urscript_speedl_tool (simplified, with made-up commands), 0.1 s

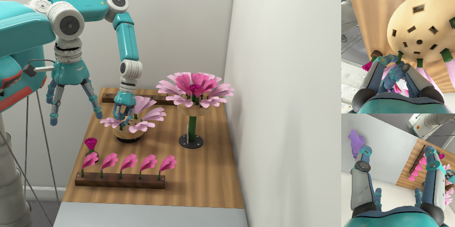R -214 499 838, 0 100 0, 43 0 90, 126, tips 0 -73 123, 72 0 123, 0 72 123, -72 0 123. L -159 855 1325, -17 93 -34, 47 38 79, 0, tips 0 -23 79, 9 0 123, 0 6 96, -8 0 123. Base. Camera 946, 2 52 85, 100 -4 0

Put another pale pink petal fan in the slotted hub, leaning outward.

right: speedl(in_tool([0.000, 0.000, 0.000, 0.00, 0.00, 0.00]), a=5)
right: rq_move(0)
right: set_thumb([0.000, 0.000, 0.000])
right: set_index([0.000, 0.000, 0.000])
right: set_middle([0.000, 0.000, 0.000])
right: set_ring([0.000, 0.000, 0.000])
left: speedl(in_tool([0.001, 0.008, 0.019, 0.00, 0.00, 0.00]), a=5)
left: rq_move(255)
left: set_thumb([0.000, 0.000, 0.000])
left: set_index([0.000, 0.000, 0.000])
left: set_middle([0.000, 0.000, 0.000])
left: set_ring([0.000, 0.000, 0.000])
set_base([0.000, 0.000, 0.00])
